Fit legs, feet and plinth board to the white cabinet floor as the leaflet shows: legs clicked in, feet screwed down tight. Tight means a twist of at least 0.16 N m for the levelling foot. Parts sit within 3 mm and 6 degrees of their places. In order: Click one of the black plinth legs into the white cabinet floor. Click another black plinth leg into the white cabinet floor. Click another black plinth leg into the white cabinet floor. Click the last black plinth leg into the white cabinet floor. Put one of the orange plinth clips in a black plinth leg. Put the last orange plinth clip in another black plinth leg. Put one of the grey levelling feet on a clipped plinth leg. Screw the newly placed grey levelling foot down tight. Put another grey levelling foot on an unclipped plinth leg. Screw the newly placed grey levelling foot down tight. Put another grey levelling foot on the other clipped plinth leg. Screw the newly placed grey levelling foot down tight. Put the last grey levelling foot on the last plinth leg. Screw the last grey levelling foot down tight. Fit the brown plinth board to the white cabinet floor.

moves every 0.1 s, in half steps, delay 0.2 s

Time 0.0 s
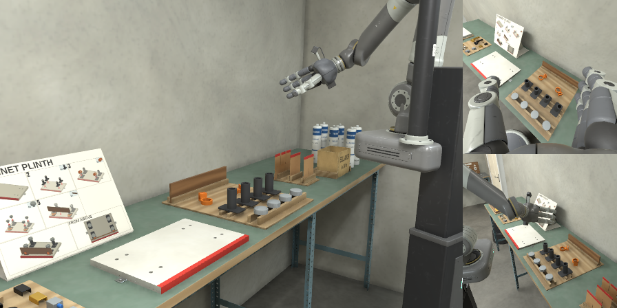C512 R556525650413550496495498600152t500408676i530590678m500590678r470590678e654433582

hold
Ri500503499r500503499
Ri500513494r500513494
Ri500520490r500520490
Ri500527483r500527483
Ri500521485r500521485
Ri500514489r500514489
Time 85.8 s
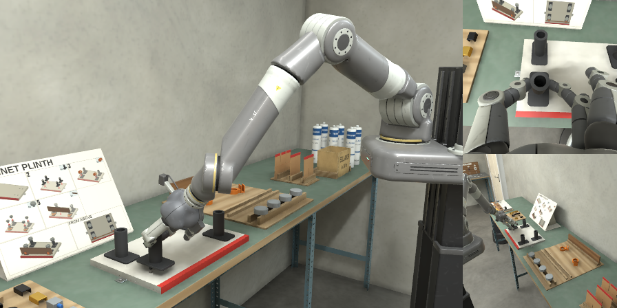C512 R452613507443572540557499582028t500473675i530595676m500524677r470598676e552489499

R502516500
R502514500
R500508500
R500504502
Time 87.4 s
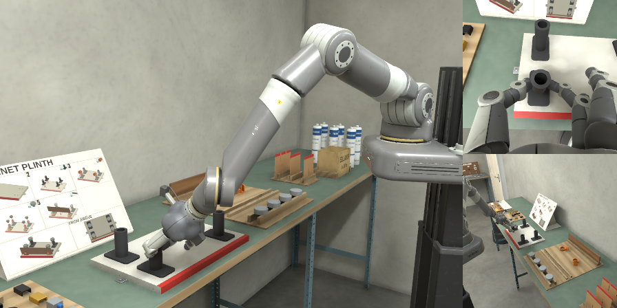C512 R452619506443571540557499582026t500475674i530595676m500524676r470598676e552494496

R497508504
R497500504
R497492504
R497492504
R497492504
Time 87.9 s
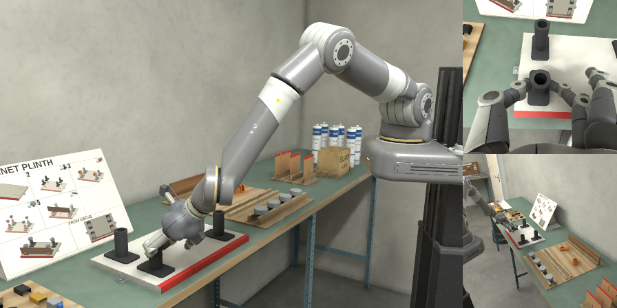C512 R453619506444572540557499582026t500474674i530595676m500524676r470598676e552493497

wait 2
R497496504t500517494m500473490
R497498504t500499500m500499500
Rt500498500m500501500
Rt500498500m500502500
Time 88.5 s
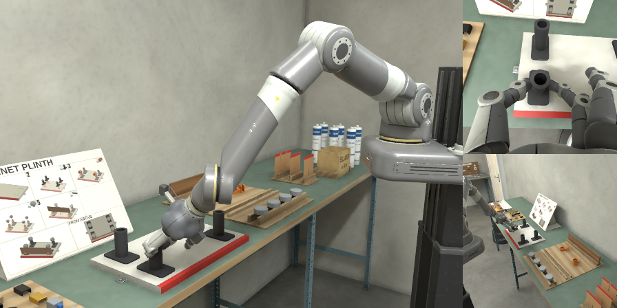C512 R453619506444573540557499582027t500474675i530595676m500524677r470598676e552493497

R495500503t500497500m500503500
Rt500492500i500508496m500508500r500508496
R500500502t500481500i500517491m500519500r500515491
Rt500477501i500517490m500522501r500518488
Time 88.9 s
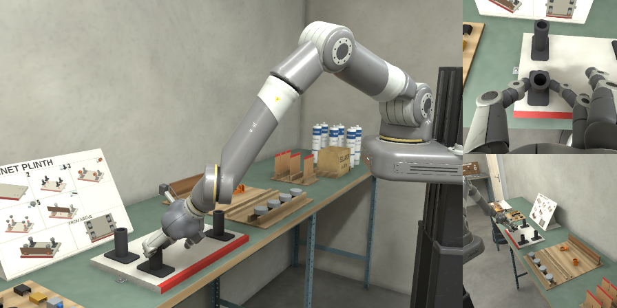C512 R452619507444572540557499582035t500470675i530595676m500528677r470598676e551493498

Rt500484501i500516489m500516501r500515489
Ri500514490r500511491
Ri500510492r500508493
R502494498t500494500i500506495m500506500r500506495
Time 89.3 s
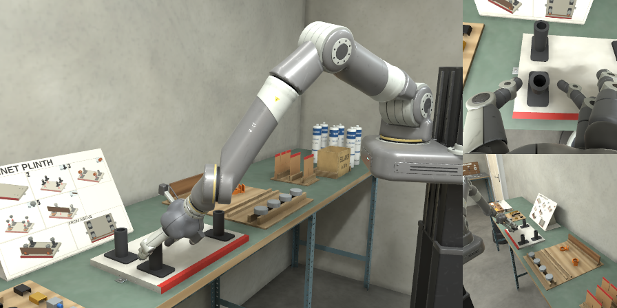C512 R452619507444572540557499582076t500449676i530615664m500549678r470617663e551493498

R505482497
R511460494
R518436493
R524428504
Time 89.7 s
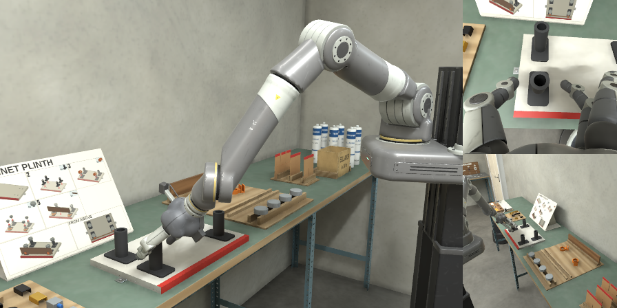C512 R453616506444572540557499582086t500444676i530621661m500554678r470625657e553489498

R531436530
R537454564
R541476595498502500500
R544488614e525460517
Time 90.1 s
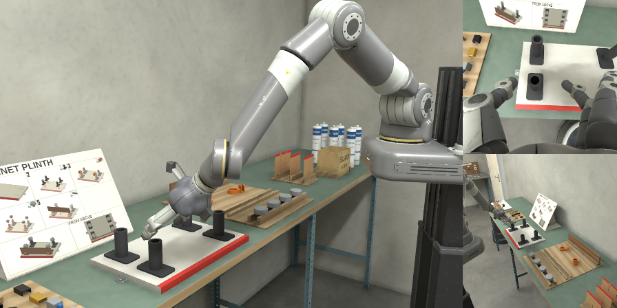C512 R459601510443572540557499582088t500443676i530621661m500555678r470625657e560475503

R545492618498500498500e524468511
R542494610
R537494596
R533496584500500498500
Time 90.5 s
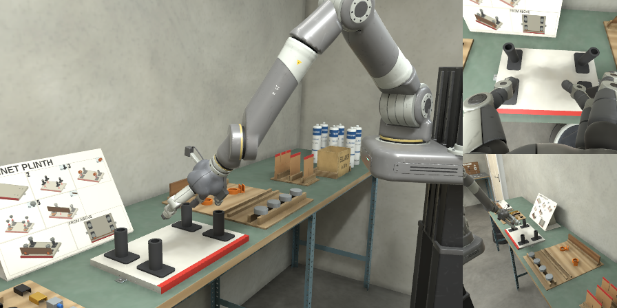C512 R468599535444573539557500582088t500443676i530621661m500555678r470625657e565467505

R532496581498500498500e487470559
R531496585498500498500e479462588
R528496587498500498500e483466588
R529496585497498495500e487470589
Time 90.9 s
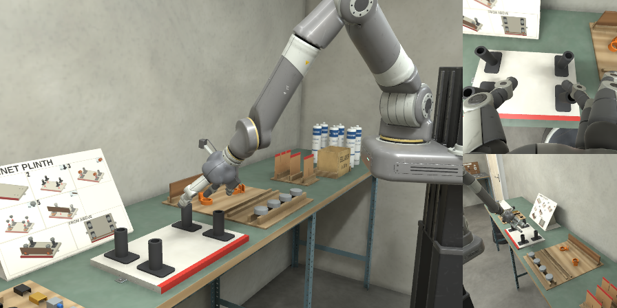C512 R476598553445574538557500582088t500443676i530621661m500555678r470625657e564461516

R530496587493498493500
R529498593492498490500
R527500595490496488500
R526500588488496488500
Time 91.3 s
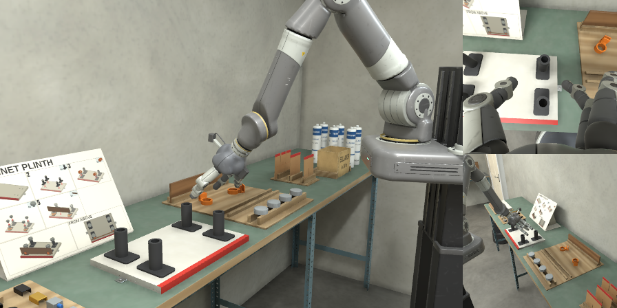C512 R483597573448578535556500583088t500443676i530621661m500555678r470625657e562455537

R525498584488496488500
R525498586488496488500
R524500588488496488500
R528502591488498486500
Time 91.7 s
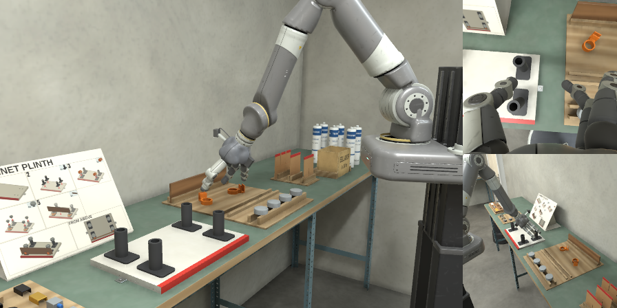C512 R489597592454585527553502585088t500443676i530621661m500555678r470625657e564451559

R535506604486504485500
R544512614485514485500
R549520617483524485500
R552524616483532485500
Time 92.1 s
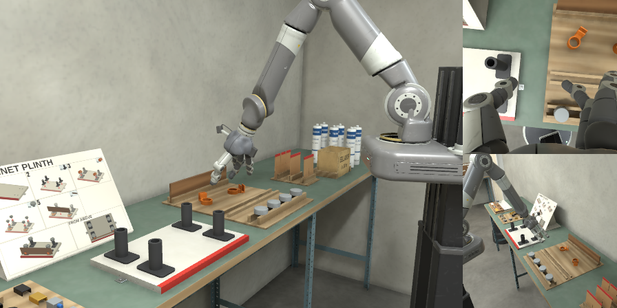C512 R496598614464591519555505583088t500443676i530621661m500555678r470625657e568452577

R552528612485536485500
R552528612486538485500
R554528612486538485500
R554528612485538485500
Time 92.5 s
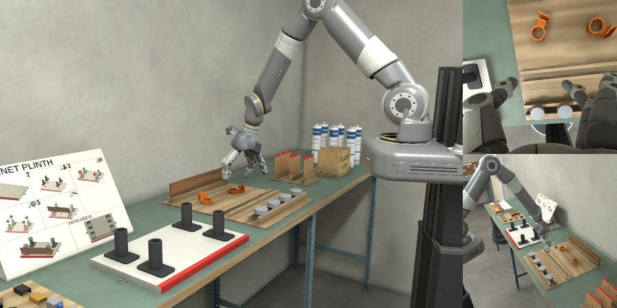C512 R508604639479597513575507566088t500443676i530621661m500555678r470625657e564460588

R554528612485538485500e480562561
R549528605486536485500
R544524590490530488500
R534518567491522492500
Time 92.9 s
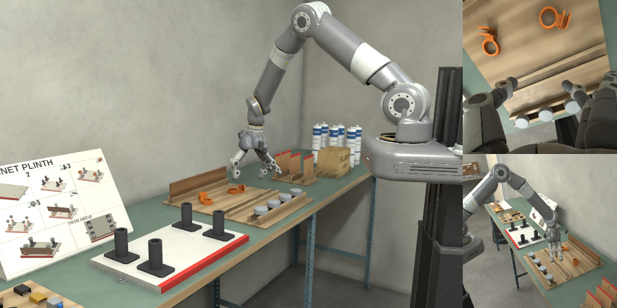C512 R520610664493600506591504541088t500443676i530621661m500555678r470625657e559474601

R524512545495516495500
R513506527499510496500
R504502511
R500500500500500500500
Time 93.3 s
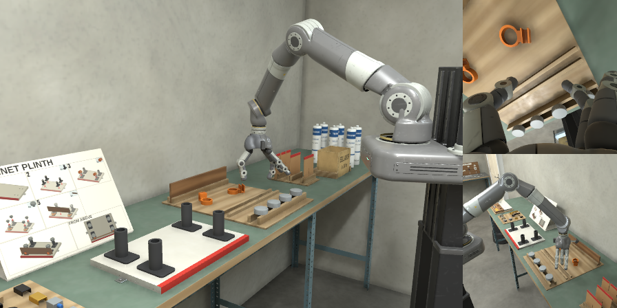C512 R527614678500600500597500525088t500443676i530621661m500555678r470625657e558482608

hold
hold
B502500502
B512500513
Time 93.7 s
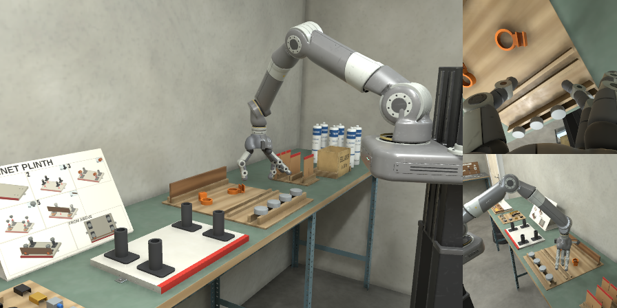C512 R528614678500600500597500525088t500443676i530621661m500555678r470625657e558482608

B527501530
R490502498 B541502545
B548502551
B547502549
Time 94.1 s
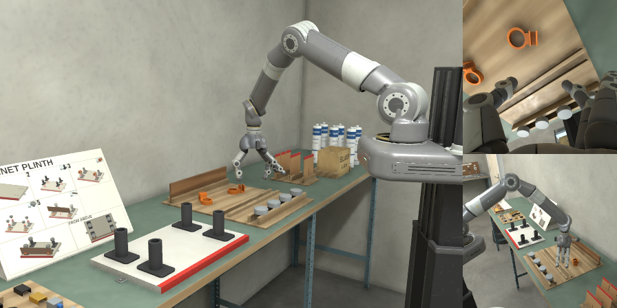C512 R512614672499600499595501531089t500443676i530621661m500555678r470625657e543482603

B538501541
B524501526
hold
R507498503
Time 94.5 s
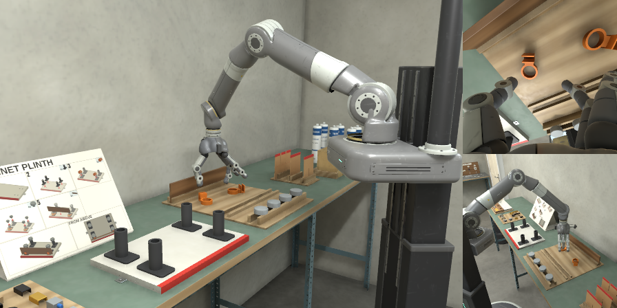C512 R477615655501600500590499544089t500443676i530621661m500555678r470625657e520482592

hold
hold
hold
hold
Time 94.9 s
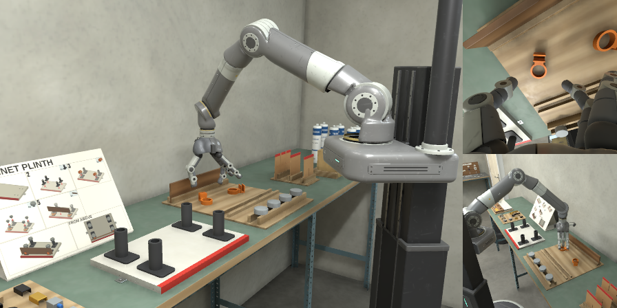C512 R477614655500600500590500544089t500443676i530621661m500555678r470625657e520482592

hold
hold
hold
E496500
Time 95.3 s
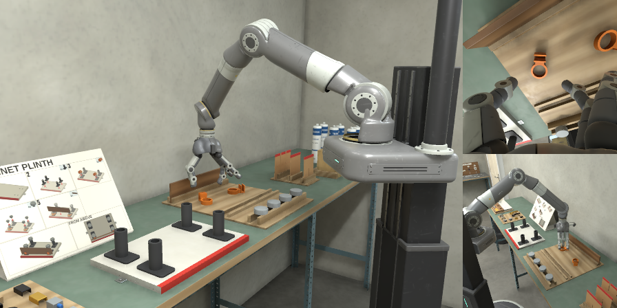C512 R476614654500600500590500544089t500443676i530621661m500555678r470625657e520482592

E479501
E449501
E415502
E386503
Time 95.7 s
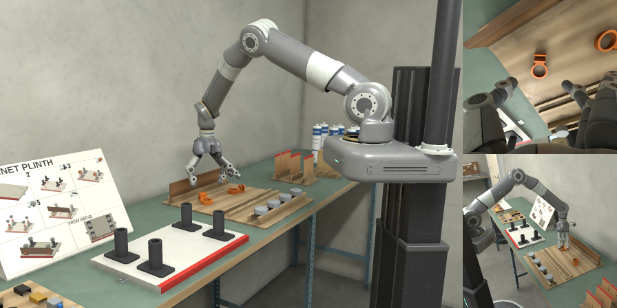C512 R476614654500600500590500544089t500443676i530621661m500555678r470625657e520482592

E369503
E365503
E375503
E398503
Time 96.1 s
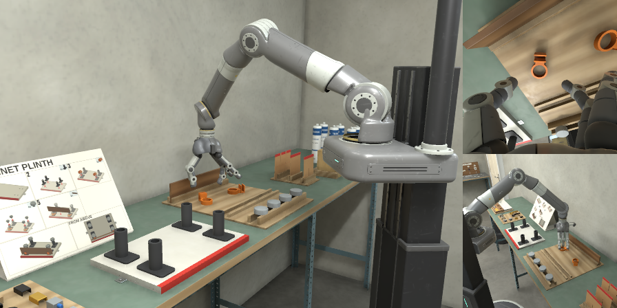C512 R476614654500600500590500544089t500443676i530621661m500555678r470625657e520482592

E432502
hold
hold
hold
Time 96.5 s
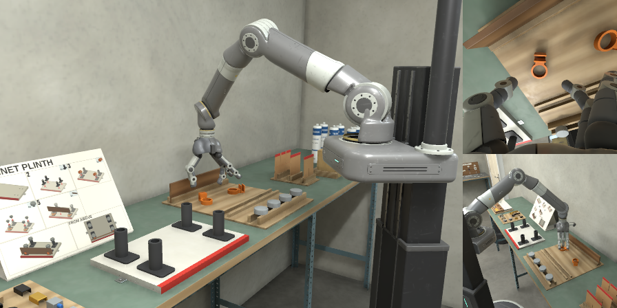C512 R476614654500600500590500544089t500443676i530621661m500555678r470625657e520482592

hold
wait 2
R500502500t500501500i500504496
R500510500t500509500m500491500
R500522500t500512500m500488500
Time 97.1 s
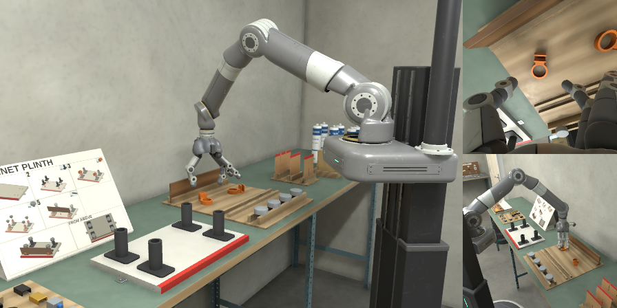C512 R476614654500600500590500544088t500443676i530620661m500555678r470625657e520482592

R502538499t500512500m500488500
R502552499t500512500m500488500
R500556500503500501500t500512500m500488500
R500552500t500512500m500488500
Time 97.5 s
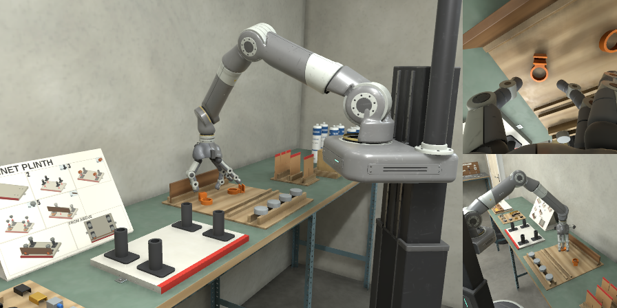C512 R476622654500600500590500544063t500456676i530620661m500542678r470625657e518487594

R499540498t500502499m500497499
R502526499t500507499i500503497m500490498r500497503
R502514499t500502500i500505496m500499500r500500499
Rt500506499i500504497m500491498r500499501
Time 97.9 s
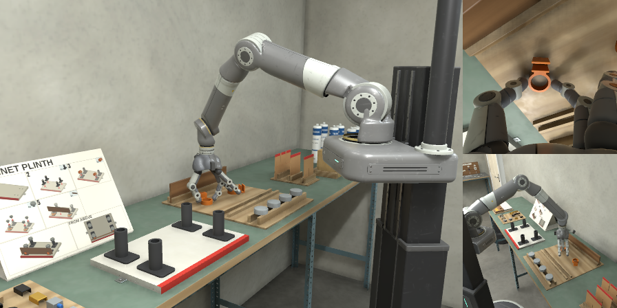C512 R476632654500600501590499544045t500464676i530619662m500532678r470624657e516493596

Rt500511498i500499500m500484496r500496504
Rt500514496i500494505m500478493r500493505
Ri500492506r500491507
Rt500514496i500492506m500479494r500492506
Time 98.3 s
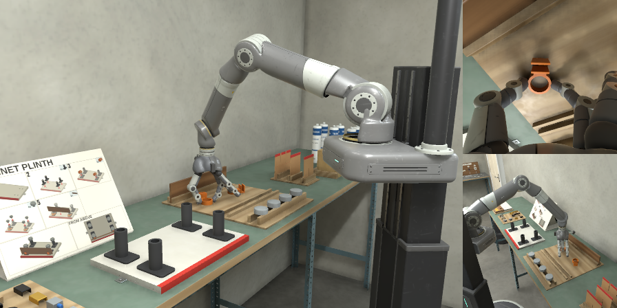C512 R476632654500600501590500544042t500466676i530619662m500531678r470619662e516493596

Ri500492506r500492505
Ri500492505r500492505
Ri500493505r500492505
Ri500496502r500492505
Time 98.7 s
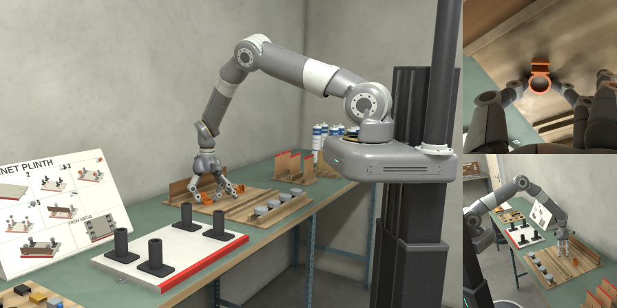C512 R476632654500600501590500544041t500466675i530609669m500531678r470608670e516493596

Ri500497502r500493504
Ri500501499
hold
Rr500498501
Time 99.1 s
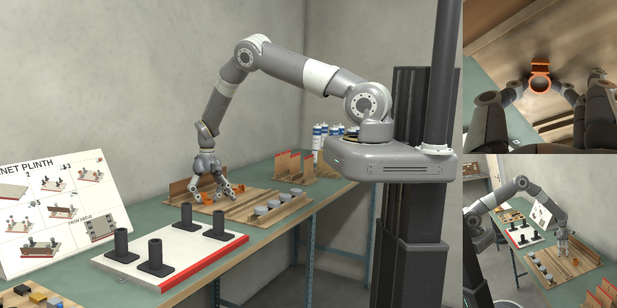C512 R476632654500600501590500544041t500466675i530603674m500531678r470599675e516493596

R500498500
R500488500
R500472500
R500446500
R500426500
R499414498
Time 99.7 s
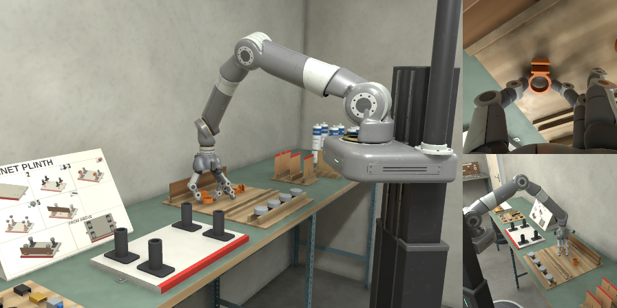C512 R476628654500600501590500544041t500466675i530603674m500531678r470598675e517489594

R498410494499496498500
R496414481499484498500
R493426461499472498500
R488452436499454498500
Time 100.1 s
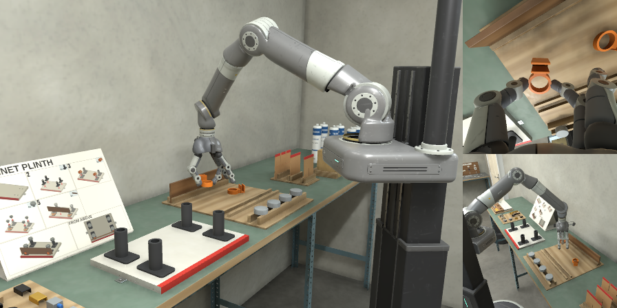C512 R476609653500600501588500547041t500466675i530603673m500531678r470598675e522477588

R484478412499436498500
R479494391499424498500e520460469
R478498379500416500500e520464469
R478500375499410498500
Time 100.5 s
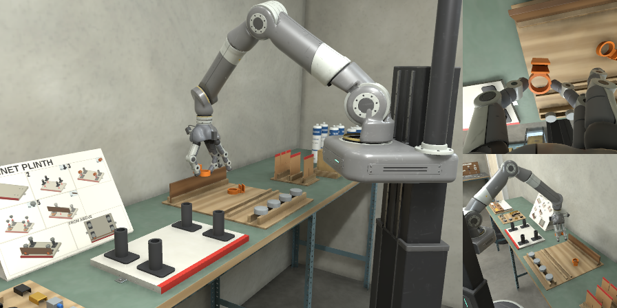C512 R473600637500600501563499578041t500466675i530603673m500531678r470598675e527466581

R478500372499410498500
R477500373497412499500
R478500375497412499500
R478500375499410498500
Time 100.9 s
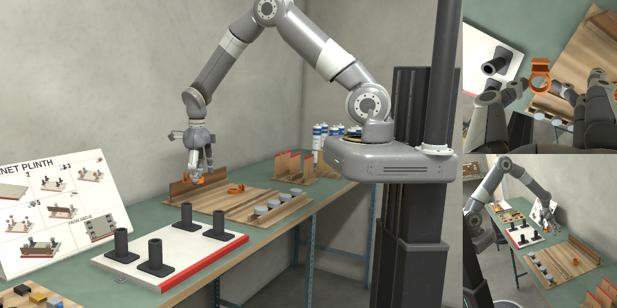C512 R468600609500600501499499600041t500466675i530603673m500531678r470598675e530461573

R478500375499410498500
R478500375497412499500
R478500375498412501500
R478500375498412501500
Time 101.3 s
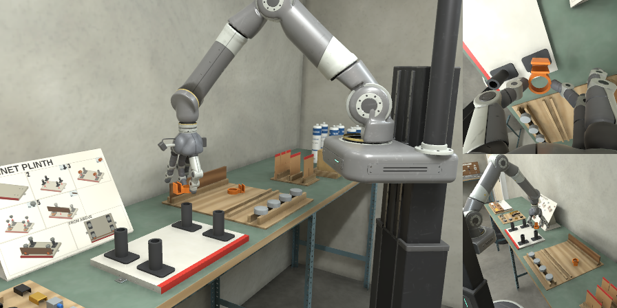C512 R463600581500600500434500575041t500466675i530603673m500531678r470598675e529459566

R478500372500410500500
R478500375500410500500
R478500375499412498500
R478500375497412499500e477522477
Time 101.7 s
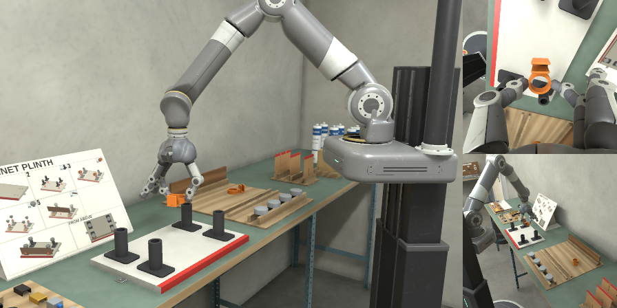C512 R458600553500600500401500515041t500466675i530603673m500531678r470598675e527460559

R479500376498412501500e474524476
R480500385498418501500e475526474
R482502396498426501500e475530471
R485512418500442500500e476532475
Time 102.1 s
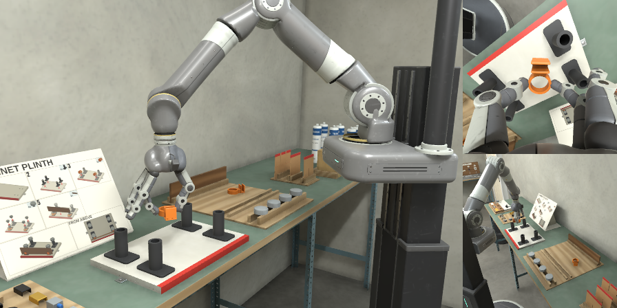C512 R453600525500600500414500449041t500466675i530603673m500531678r470598675e521466552

R488522440500456500500
R493528468498476501500
R497528488498492501500
R501516497
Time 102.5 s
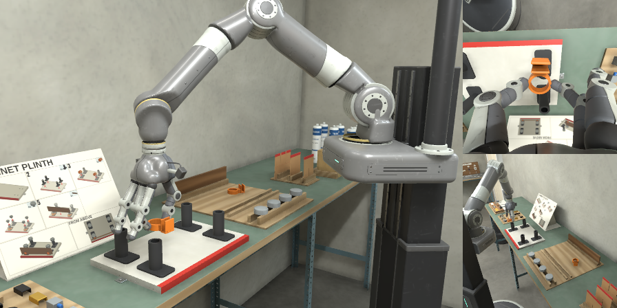C512 R450603508501600500442501419041t500466675i530603673m500531678r470598675e516473548

hold
hold
hold
R499500503500498500500
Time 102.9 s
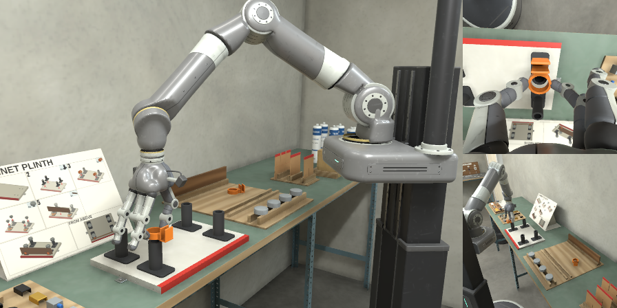C512 R450606507500600500443500418041t500466675i530603673m500531678r470598675e515474547

hold
R500500500
hold
hold
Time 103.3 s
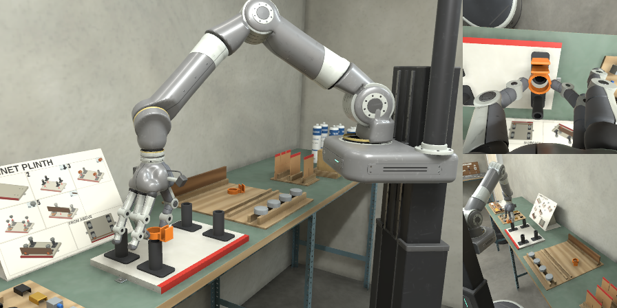C512 R450606508500600500444500417041t500466675i530603673m500531678r470598675e515474548

R502506499498502501500
R502512499497504499500
R500514500497504499500
R500516500
R501516502
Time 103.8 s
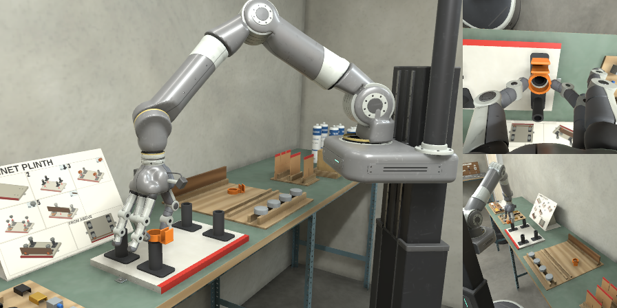C512 R450608507500600498442499419041t500466675i530603673m500531678r470598675e514475548

R500512500
R500506500
hold
hold
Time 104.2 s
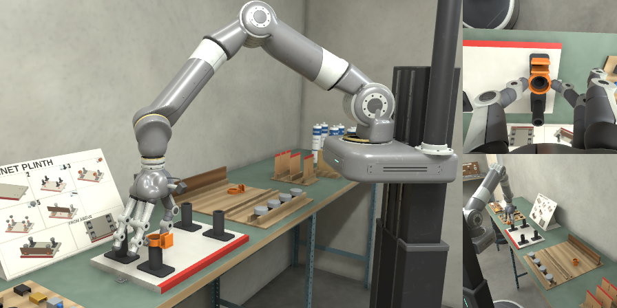C512 R450611507500600498442499419041t500466675i530603673m500531678r470598675e513477548

R500512500
R500530500
R500546500
R500554500
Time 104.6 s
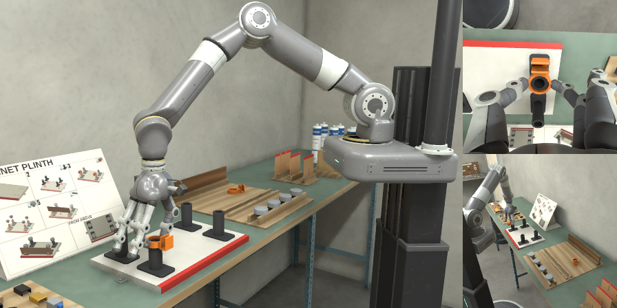C512 R450614507500600498442499419041t500466675i530603673m500531678r470598675e512478547

R500550500
R500542500
R500532500
R500522500
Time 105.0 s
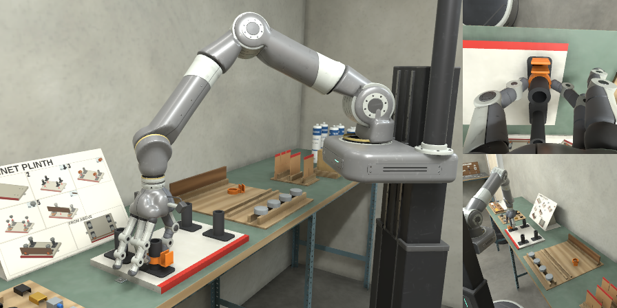C512 R450625507501600498442499419041t500466675i530603673m500531678r470598675e508485546

R501512502
hold
hold
hold
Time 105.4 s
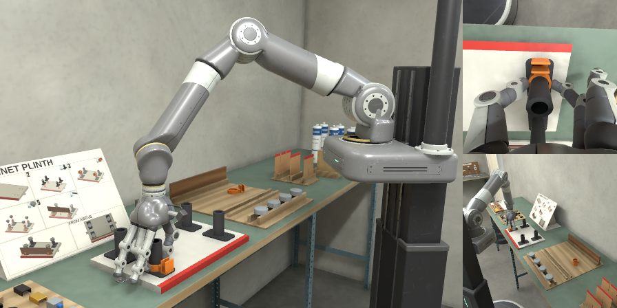C512 R450628508500600498442499419041t500466675i530603673m500531678r470598675e507487545

Rt500510498i500504498m500484496r500499500
R500500500t500503499i500501499m500494499
Rt500499500i500499500m500501500r500501500
R500500500t500498500i500499501m500502500r500501500
Rt500497500i500496502m500503500
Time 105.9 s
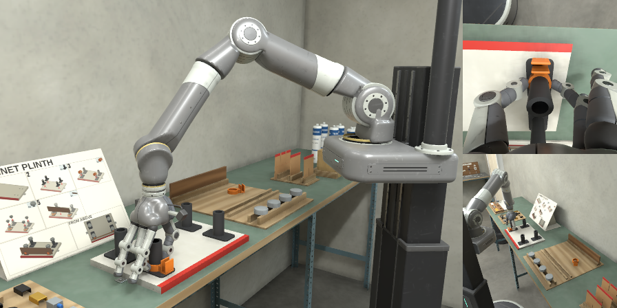C512 R450628508500600498442499419043t500465675i530603673m500532678r470598675e508487545

Rt500496500m500503500
Rt500488500i500511493m500512500r500513492
Rt500486500i500516490m500514500r500519488
Ri500518487m500512500r500519487
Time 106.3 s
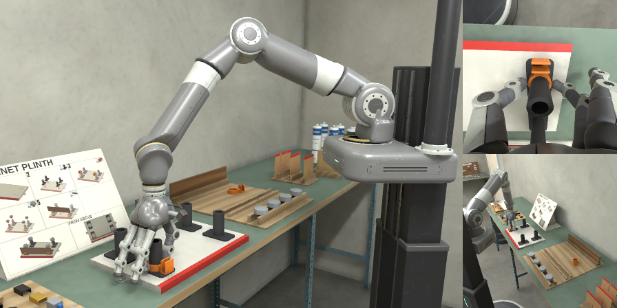C512 R450628508500600498442499419054t500460675i530603673m500537678r470601674e508487546

Ri500512491r500513490
Ri500509492r500509493
R500498500i500505496
R500490500t500493501i500504496m500506500r500503497
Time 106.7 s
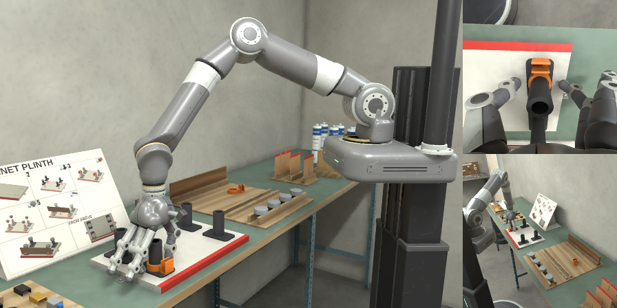C512 R450628508500600498442499419076t500450675i530620661m500549678r470621660e508487546

R500476500
R500454500i500502498m500505500r500501499
R501432502
R503418508500502500500
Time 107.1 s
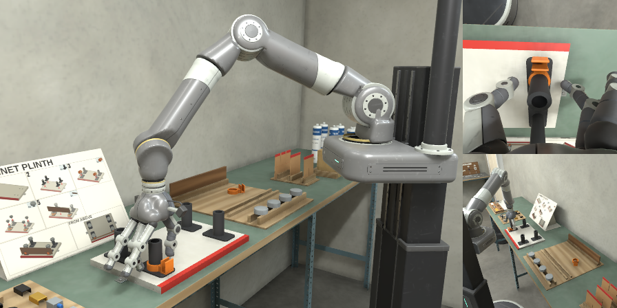C512 R450622508500600498442498419086t500444676i530624657m500554678r470624657e509483546

R506416515499506498500
R513436540501518497500
R518462570502530499500
R528484597501538497500
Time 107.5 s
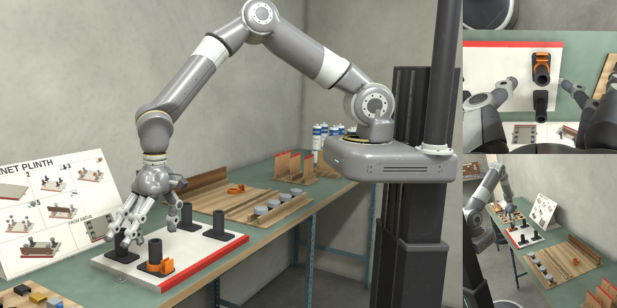C512 R452606512500600498436498423088t500443676i530625657m500555678r470625657e517472550

R532494614499544498500
R534500624502550499500e529472553
R534502624502550499500e528476551
R536500623501550497500
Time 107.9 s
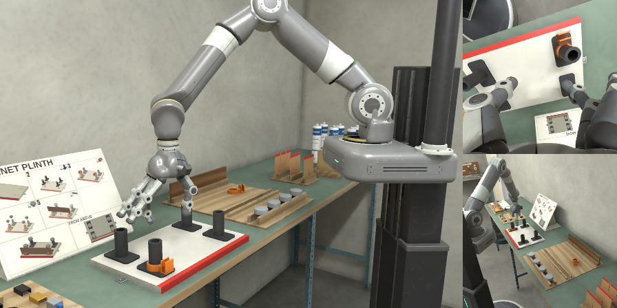C512 R458603536500600498414499448088t500443676i530625657m500555678r470625657e524464560

R536500623501550497500
R536500623502550499500
R534500624502550499500
R534500624502548499500
